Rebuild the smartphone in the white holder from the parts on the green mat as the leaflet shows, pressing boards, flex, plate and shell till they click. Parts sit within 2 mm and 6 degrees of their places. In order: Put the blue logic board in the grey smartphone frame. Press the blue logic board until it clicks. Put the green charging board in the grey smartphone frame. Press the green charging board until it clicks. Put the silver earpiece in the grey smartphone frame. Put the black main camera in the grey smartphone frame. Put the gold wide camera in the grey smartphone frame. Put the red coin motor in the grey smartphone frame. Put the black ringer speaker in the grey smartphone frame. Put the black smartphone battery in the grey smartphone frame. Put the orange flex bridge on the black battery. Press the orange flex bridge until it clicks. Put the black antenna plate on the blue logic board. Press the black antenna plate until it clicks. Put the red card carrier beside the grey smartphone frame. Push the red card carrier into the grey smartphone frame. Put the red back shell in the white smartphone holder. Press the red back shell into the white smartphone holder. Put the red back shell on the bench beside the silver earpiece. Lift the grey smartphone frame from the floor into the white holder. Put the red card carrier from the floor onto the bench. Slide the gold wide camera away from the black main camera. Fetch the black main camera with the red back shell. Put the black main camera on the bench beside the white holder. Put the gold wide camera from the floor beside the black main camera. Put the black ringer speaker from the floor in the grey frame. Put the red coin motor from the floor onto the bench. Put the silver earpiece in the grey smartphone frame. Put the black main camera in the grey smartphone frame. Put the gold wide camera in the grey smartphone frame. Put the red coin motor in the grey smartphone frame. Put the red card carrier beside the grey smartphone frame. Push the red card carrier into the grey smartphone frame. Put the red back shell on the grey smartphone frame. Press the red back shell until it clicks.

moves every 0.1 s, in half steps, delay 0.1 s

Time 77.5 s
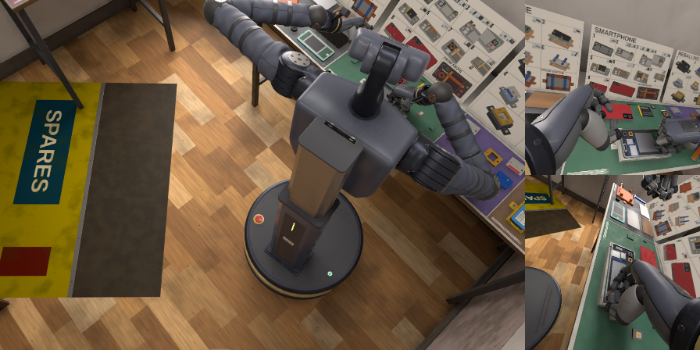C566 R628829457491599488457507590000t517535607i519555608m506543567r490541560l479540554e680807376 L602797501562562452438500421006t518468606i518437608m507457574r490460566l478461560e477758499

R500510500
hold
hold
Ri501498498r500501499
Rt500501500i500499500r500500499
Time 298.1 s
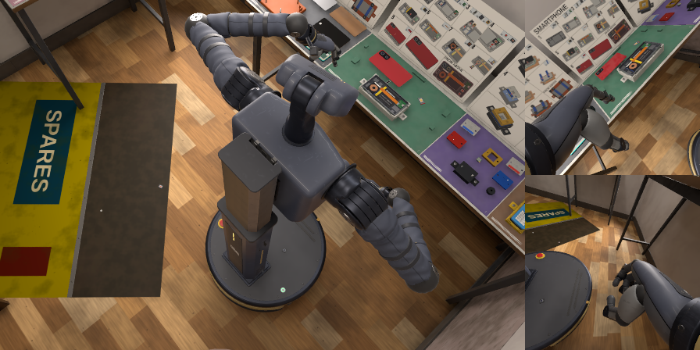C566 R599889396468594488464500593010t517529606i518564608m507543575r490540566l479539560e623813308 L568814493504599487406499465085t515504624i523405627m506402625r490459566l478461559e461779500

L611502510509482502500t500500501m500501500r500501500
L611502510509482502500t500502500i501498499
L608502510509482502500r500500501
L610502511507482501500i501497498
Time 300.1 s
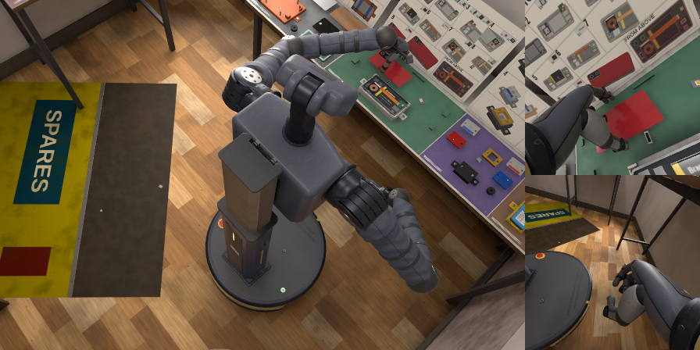C566 R599889396468594488464500593010t517529606i518564608m507543575r490540566l479539560e623813308 L634828507501600499422500437086t515503624i524403625m506403625r490460566l479461560e535795493

L500530500
L500522500
L500514500
hold
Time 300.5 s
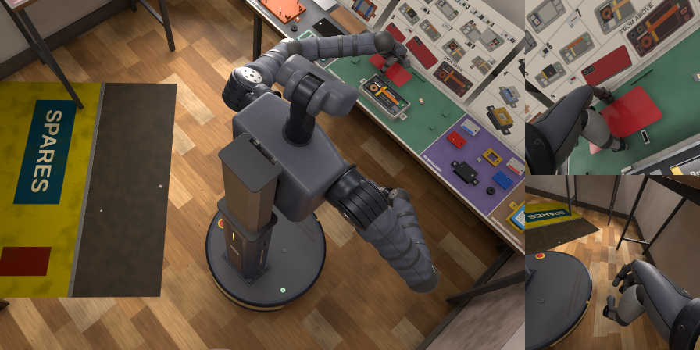C566 R599889396468594488464499593010t517529606i518564608m507543575r490540566l479539560e623813308 L634834507502600499422501437086t515503624i524403625m506403625r490460566l479461560e534798492

hold
hold
L500504500
L500506500e497496503
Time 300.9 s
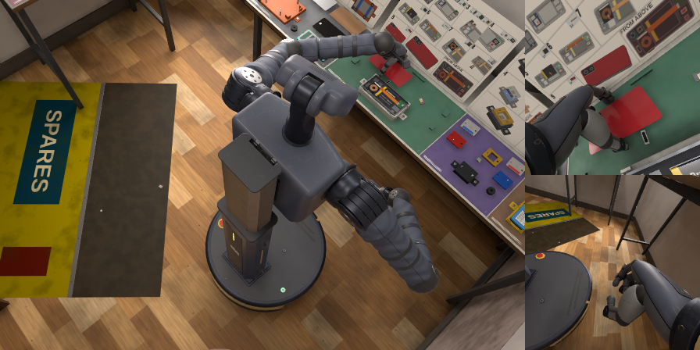C566 R599889396468594488464499593010t517529606i518564608m507543575r490540566l479539560e623813308 L634834507502600500422501437086t515504624i524403625m506403625r490460566l479461560e534798492

L500508500m501499501
hold
hold
Lt500494500i500505500m501505500
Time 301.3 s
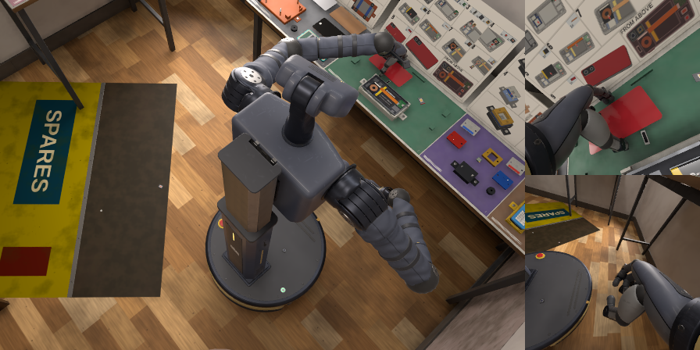C566 R599889396468594488464499593010t517529606i518564608m507543575r490540566l479539560e623813308 L634834507502600500422502437086t515504624i524403625m506403625r490460566l479461560e534797492

Lm500505500
L500506500t500493500i500505500
Lt500493501i500504500m500505500
Lm500505500
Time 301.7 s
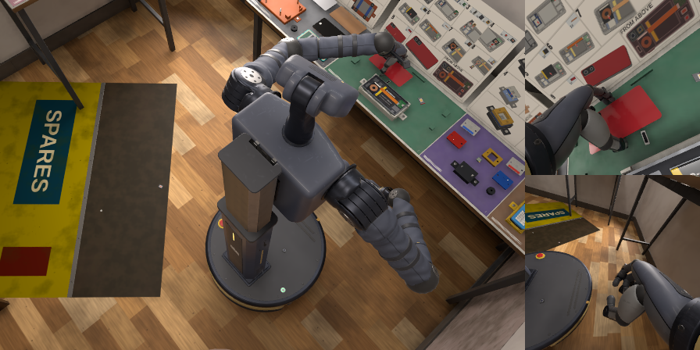C566 R599889396468594488464499593010t517529606i518564608m507543575r490540566l479539560e623813308 L634834507502600500422502437079t515501624i524408625m506405625r490460566l479461560e534797492

Lm500505500
Lt500494500m500500501
Lt501490501i499504501m500502501r500500498l500500498
Lt501488501i499505501r500500497l501500497
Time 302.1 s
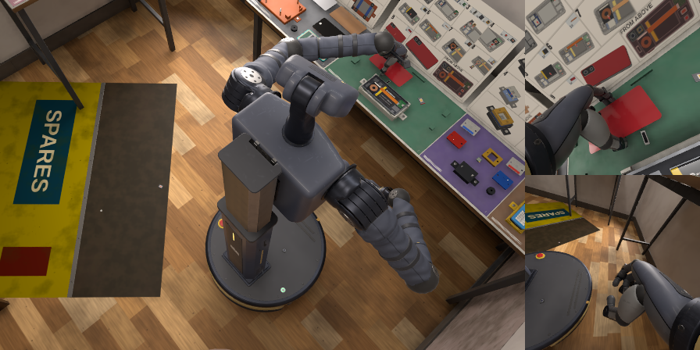C566 R599889396468594488464499593010t517529606i518564608m507543575r490540566l479539560e623813308 L634834507502600500422501437076t515499624i524409625m506408625r490460566l479461560e534797492

Li499507500m500503500
Li500507500r500500497l501499497
Lr500500497
hold
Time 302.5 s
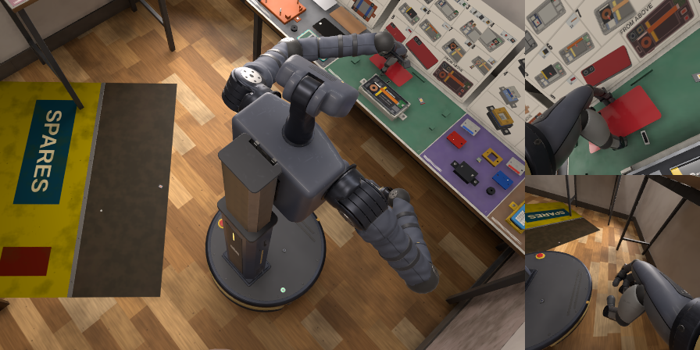C566 R599889396468594488464499593010t517529606i518564608m507543575r490540566l479539560e623813308 L634834507502600500422501437074t515498624i524410625m506408625r490460562l479460556e534797492

Lr500500497l500500498
hold
hold
L498500499r500499498l500499498
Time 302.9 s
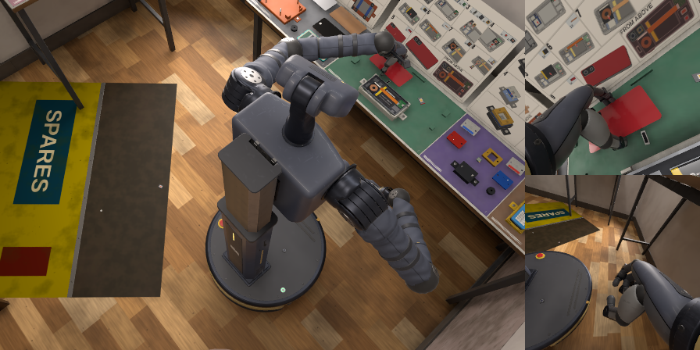C566 R599889396468594488464499593010t517529606i518564608m507543575r490540566l479539560e623813308 L634834507502600500422501437074t515498624i524410625m506408625r491460559l479460554e534797492

L498492499
L500484500
L500478500r499499498l500499499
L500478500
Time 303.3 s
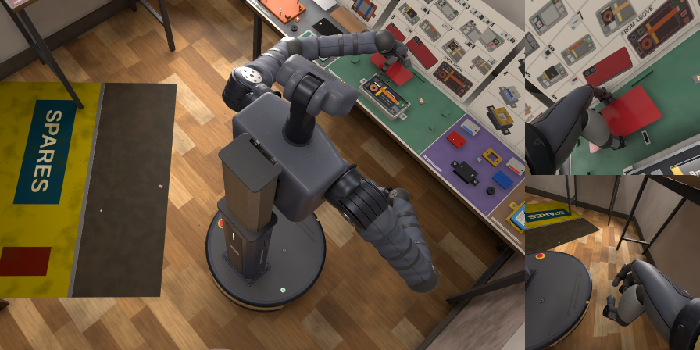C566 R599889396468594488464500593010t517529606i518564608m507543575r490540566l479539560e624813308 L634832507502600499422501437074t515498625i524410625m506408625r491459557l479459552e534796492

L500480500
L500488500r500498499
hold
hold
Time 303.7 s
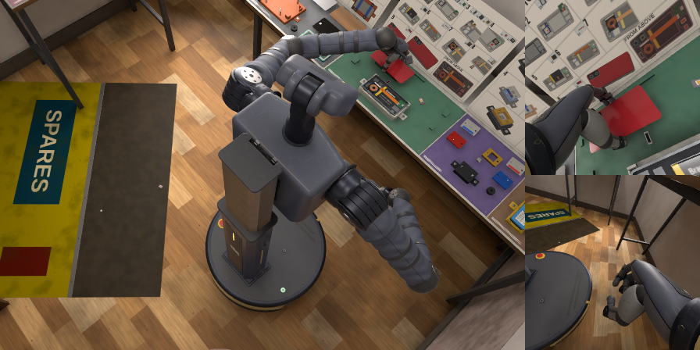C566 R599889396468594488464500593010t517529606i518564608m507543575r490540566l479539560e624813308 L634829507502600499422501437074t515498625i524410625m506408625r490457556l478458551e534795493

hold
hold
hold
L500498500
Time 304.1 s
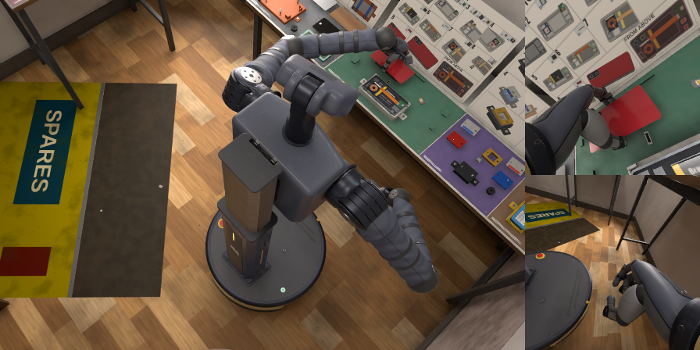C566 R599889396468594488464500593010t517529606i518564608m507543575r490540566l479539560e624813308 L634829507502600499422501437074t515498625i524410625m506408625r490457556l478458551e534795493

hold
hold
hold
hold
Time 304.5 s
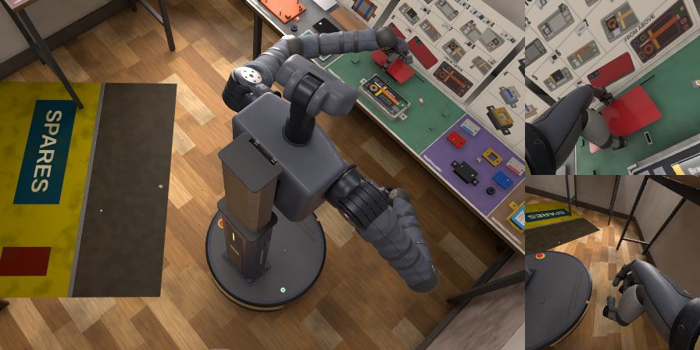C566 R599889396468594488464500593010t517529606i518564608m507543575r490540566l479539560e623813308 L634828507502600499422501437074t515498625i524410625m506408625r490457556l478458551e534795493

hold
hold
hold
hold
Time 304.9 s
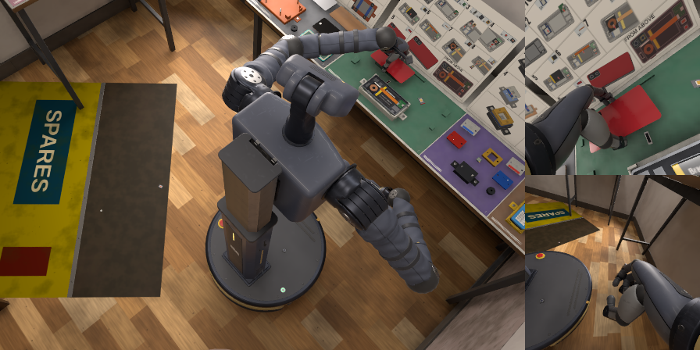C566 R599889396468594488464500593010t517529606i518564608m507543575r490540566l479539560e623813308 L634828507502600499422501437074t515498625i524410625m506408625r490457556l478458551e534795493

hold
hold
hold
L500476500
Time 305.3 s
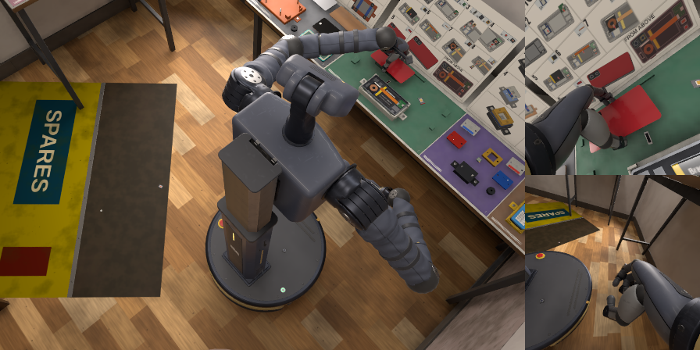C566 R599889396468594488464499593010t517529606i518564608m507543575r490540566l479539560e623813308 L634828507502600499422501437074t515498625i524410625m506408625r490457556l478458551e534795493

L493454499
L468446491500508500500
L441452480498516499500
L416466474494520498500
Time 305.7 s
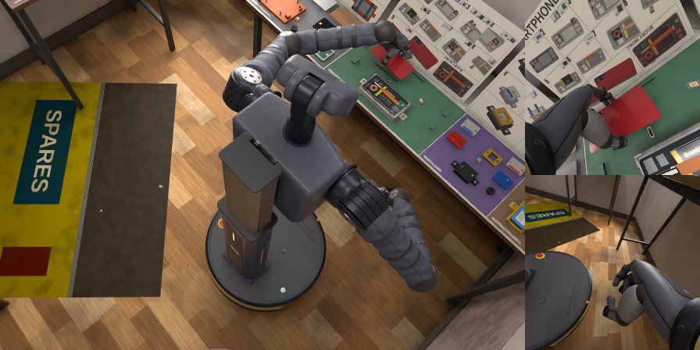C566 R599889396468594488464499593010t517529606i518564608m507543575r490540566l479539560e623813308 L630820505502600499420501440074t515498625i524410625m506408625r490457556l478458551e533793495

L400480471493524499500e404506533
L395486468493526499500e394502529
L396486467493526499500e395498522
L396488467493524499500
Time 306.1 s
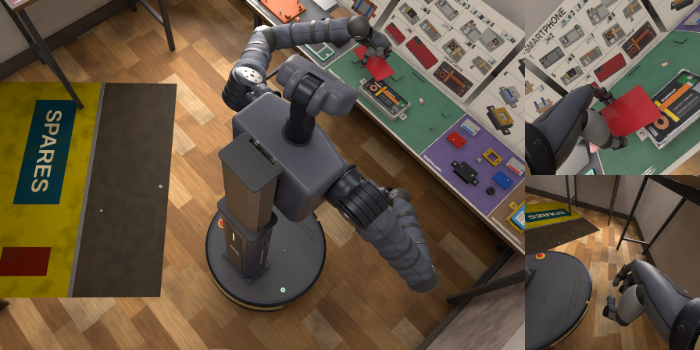C566 R599889396468594488464500593010t517529606i518564608m507543575r490540566l479539560e624813308 L609815499504600495411501455074t515498625i524410625m506408625r490457556l478458551e513794502

L394492466494524500500
L393496467494524500500
L393500467494524500500
L393500467494524500500
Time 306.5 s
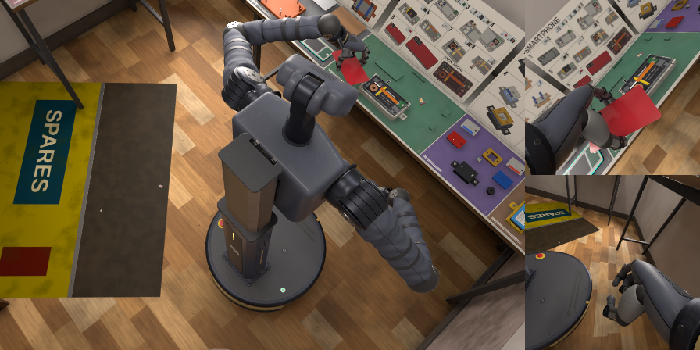C566 R599889396468594488464499593010t517529606i518564608m507543575r490540566l479539560e623813308 L587813492503600491404501471074t515498625i524410625m506408625r490457556l478458551e490792504

L396500467494524500500
L396502467496522502500
L396508467497522500500
L404528466496524499500
